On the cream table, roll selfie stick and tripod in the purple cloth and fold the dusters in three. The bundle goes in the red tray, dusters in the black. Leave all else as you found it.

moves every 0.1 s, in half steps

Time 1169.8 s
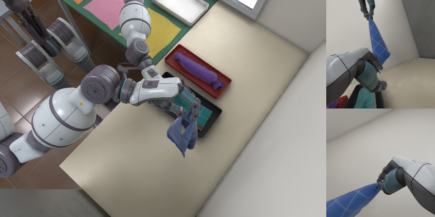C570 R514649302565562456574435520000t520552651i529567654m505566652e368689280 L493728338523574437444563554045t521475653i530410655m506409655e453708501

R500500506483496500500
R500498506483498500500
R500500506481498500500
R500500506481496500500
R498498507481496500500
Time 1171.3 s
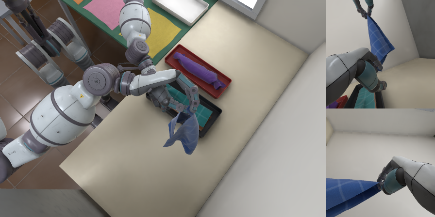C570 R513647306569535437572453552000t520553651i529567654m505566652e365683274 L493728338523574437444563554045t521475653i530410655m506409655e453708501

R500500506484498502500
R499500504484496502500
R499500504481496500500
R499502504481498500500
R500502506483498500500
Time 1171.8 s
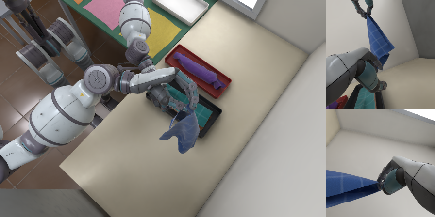C570 R513647307570525433571462560000t520553651i529567654m505567652e365681272 L493728338523574437444563554045t521475653i530410655m506409655e453708501

R499500504485498501500
R499500503489498500500
hold
R500500500498500501500
hold
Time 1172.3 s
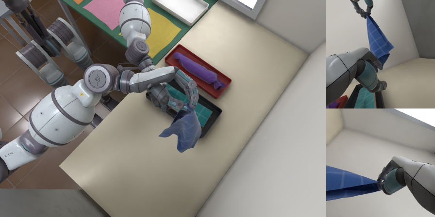C570 R513646308571521432570466563000t520553651i529567654m505567652e364680271 L493728338523574437444563554045t521475653i530410655m506409655e453708501

hold
hold
hold
hold
hold
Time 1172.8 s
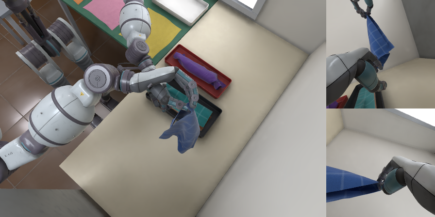C570 R513646308571521432570467563000t520553651i529567654m505567652e364680271 L493728338523574437444563554045t521475653i530410655m506409655e453708501

hold
hold
hold
hold
hold
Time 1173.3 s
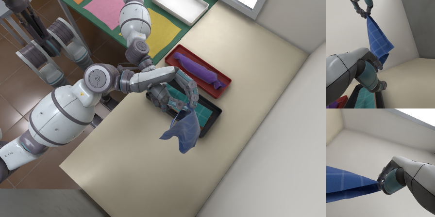C570 R513646308571521432570467563000t520553651i529567654m505567652e365680271 L493728338523574437444563554045t521475653i530410655m506409655e453708501

hold
hold
hold
hold
hold
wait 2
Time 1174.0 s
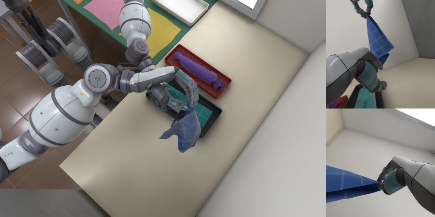C570 R513646308571521432570467563000t520553651i529567654m505567652e365680271 L493728338523574437444563554045t521475653i530410655m506409655e453708501

hold
hold
hold
hold
hold
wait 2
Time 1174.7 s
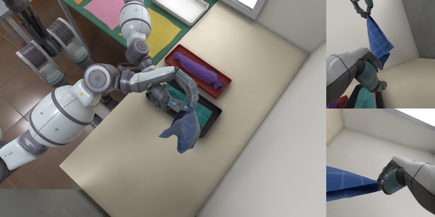C570 R513646308571521432570467563000t520553651i529567654m505567652e364680271 L493728338523574437444563554045t521475653i530410655m506409655e453708501

R501500502e499526522
Re501550540
Re503562550
Re503560550
Re504558554
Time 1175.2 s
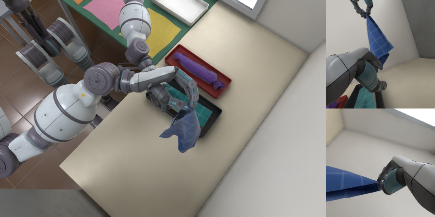C570 R513646308571521433570467563000t520553651i529567654m505567652e365690279 L493728338523574437444563554045t521475653i530410655m506409655e453708501

Re504554554
R500502500
hold
hold
hold
hold
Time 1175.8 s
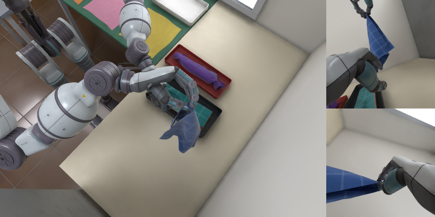C570 R513646308571521432570466563000t520553651i529567654m505567652e366697286 L493728338523574437444563554045t521475653i530410655m506409655e453708501

hold
hold
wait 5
R503498508496500501500
R505496515493500505500
R511494524491500510500
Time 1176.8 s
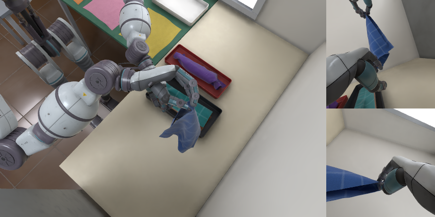C570 R514646309570520432571469564000t520553651i529567654m505567652e367696286 L493728338523574437444563554045t521475653i530410655m506409655e453708501

R515494531488502513500
R516494534486502514500
R516494534486502514500
R516492533486502514500
R515492535486502514500
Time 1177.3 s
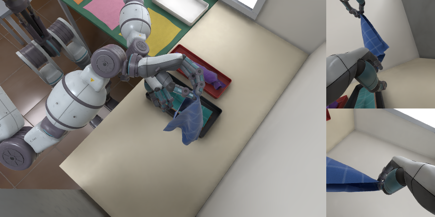C570 R518644317567519428574484565000t520553651i529567654m505567652e378690285 L493728338524574437444563554045t521475653i530410655m506409655e453708501

R514492533486502514500
R514494533486502514500m501497499
R515494531486502514500
R514494529486502514500
R513494525488500515500
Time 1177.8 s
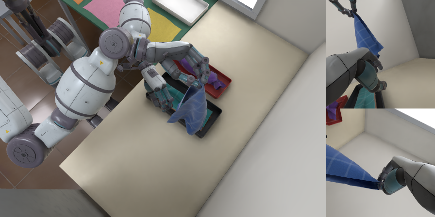C570 R521643325563517424576502564000t520553651i529567654m506567653e390684287 L493728338524574437444563554045t521475653i530410655m506409655e453708501

R509498520488500515500
R510498518488500515500
R511498519488502515500
R511496519488502513500
R509498520488502513500
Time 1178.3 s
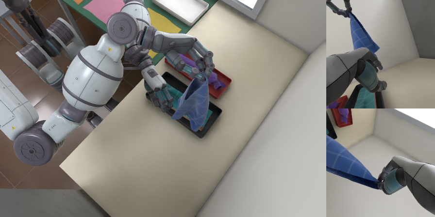C570 R524642330561516422576518563000t519553651i529567654m506567653e399678288 L493728338524574437444563554045t521475653i530410655m506409655e453708501

R511498519488500515500
R511496519488500515500
R511498519488500515500
R510500518488502515500
R507498514489502512500
